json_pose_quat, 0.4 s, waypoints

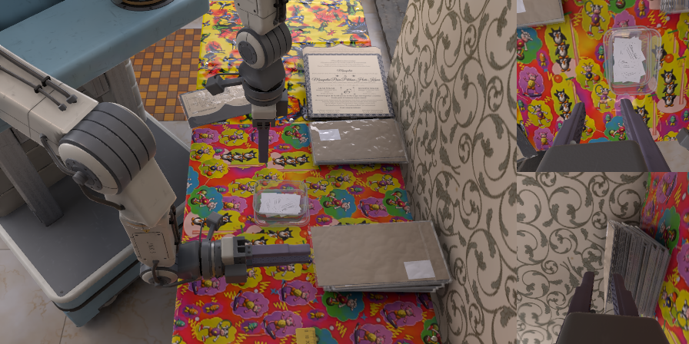R 777 84 89, 67 74 0, 0 0 -100, 20. L 588 181 137, 0 0 -100, 71 -71 0, 40. Camera 986 -235 832, -42 42 -80, 72 70 0
{"right": {"position": [0.777, 0.084, 0.089], "rotation": [0.659, -0.660, 0.256, -0.253], "gripper": 0.020}, "left": {"position": [0.588, 0.181, 0.137], "rotation": [0.001, 0.924, 0.383, 0.000], "gripper": 0.040}}

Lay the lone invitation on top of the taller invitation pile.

{"right": {"position": [0.794, 0.102, 0.097], "rotation": [0.660, -0.660, 0.255, -0.254]}}
